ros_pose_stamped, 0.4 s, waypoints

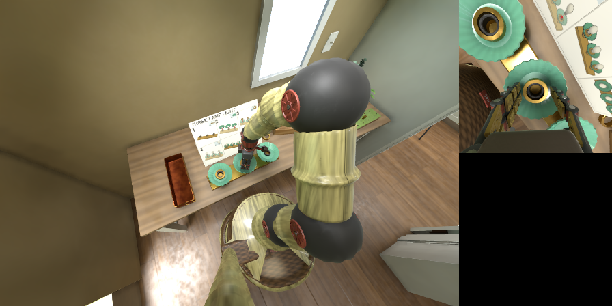R 389 8 97, 1 0 -100, 96 -29 1, 65. Base. Camera 39 178 901, 46 -10 -88, -21 -98 0
pose: {position: {x: 0.3890, y: 0.0083, z: 0.0969}, orientation: {x: 0.803, y: 0.596, z: 0.002, w: 0.004}}
gripper: {position: 0.0648}
base: {forward: 0.0000, left: 0.0000, turn_left: 0.000}

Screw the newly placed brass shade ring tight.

pose: {position: {x: 0.3888, y: 0.0080, z: 0.0965}, orientation: {x: 0.460, y: 0.888, z: 0.002, w: 0.005}}
